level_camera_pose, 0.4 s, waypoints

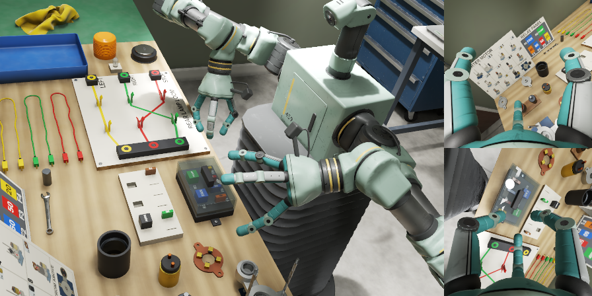R 96 775 967, 1 92 -40, -93 -14 -35, 50, tips 0 -33 146, 28 16 147, -29 17 147. L 121 604 597, -94 35 1, -1 -6 100, 142, tips 0 82 147, 71 -41 147, -71 -41 147. Base. Camera 971, 10 65 75, 99 -16 0
R524694492501592460407486465050t500500500i500500500m500500500 L530651399406535501499494600142t500500500i500500500m500500500 B500500500

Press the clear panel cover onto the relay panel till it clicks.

done
